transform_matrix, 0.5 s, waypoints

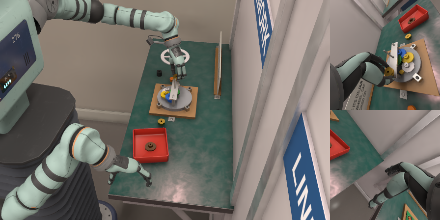R 408 -114 163, 0 0 -100, 96 26 0, 81, tips 13 -10 103, 18 89 104, 3 90 105. L 421 446 91, 1 0 -100, -70 71 0, 21, tips 15 -23 104, 20 -60 106, 3 -54 105. Base. Camera 614 -592 928, -16 70 -70, 97 23 1
right matrix: -0.265 0.964 0.003 0.408 0.964 0.265 -0.003 -0.114 -0.004 0.002 -1.000 0.163; gripper: 0.081; thumb: 0.013 -0.010 0.103; index: 0.018 0.089 0.104; middle: 0.003 0.090 0.105
left matrix: -0.713 -0.701 0.008 0.421 -0.701 0.713 0.002 0.446 -0.007 -0.004 -1.000 0.091; gripper: 0.021; thumb: 0.015 -0.023 0.104; index: 0.020 -0.060 0.106; middle: 0.003 -0.054 0.105
base: 0.000 0.000 0.000

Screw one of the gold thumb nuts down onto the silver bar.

right matrix: -0.265 0.964 0.004 0.408 0.964 0.265 -0.002 -0.115 -0.003 0.003 -1.000 0.163
left matrix: -0.013 -1.000 0.001 0.420 -1.000 0.013 0.002 0.444 -0.002 -0.001 -1.000 0.091; gripper: 0.037; thumb: 0.013 -0.015 0.105; index: 0.020 -0.064 0.105; middle: 0.005 -0.064 0.105
base: 0.000 -0.001 0.000
